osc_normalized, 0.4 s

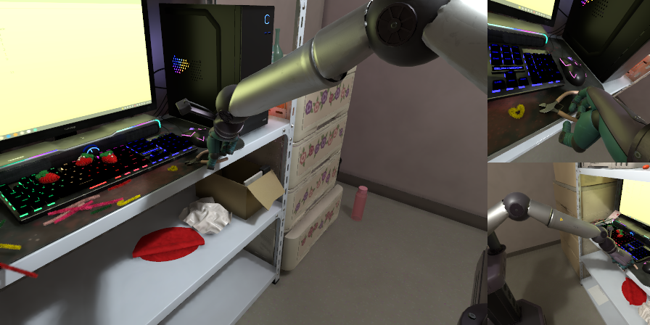R 205 749 -2, -13 18 -98, 76 65 1, 11, tips 18 28 106, 18 64 107, 6 43 68, -10 43 59, -22 41 54. Camera -321 243 374, 71 54 -45, 61 -79 2

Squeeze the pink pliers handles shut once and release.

[-0.001, -0.001, 0.045, 0.002, -0.013, 0.014, 0.82, 0.000, 0.000, 0.000, 0.000, -0.006, 0.006, 0.000, 0.000, 0.017, 0.001, -0.016, 0.026, 0.003, -0.008, 0.032]
